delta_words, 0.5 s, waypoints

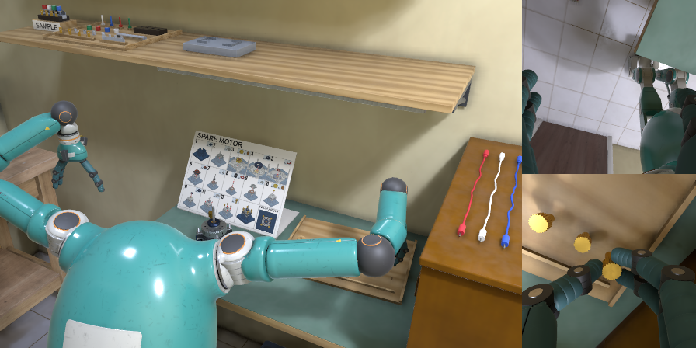R 375 886 1153, 6 100 0, 99 -6 15, 8, tips 0 -13 145, 12 10 146, -12 13 147. L -565 720 1312, 0 100 0, 98 0 -22, 126, tips 0 75 145, 12 -74 147, -12 -74 147. Camera 1815, 0 46 89, 100 0 0

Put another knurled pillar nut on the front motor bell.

R left 107 up 52 away 57 ccw 6 close 8t500508497i500495498m500492497 L right 0
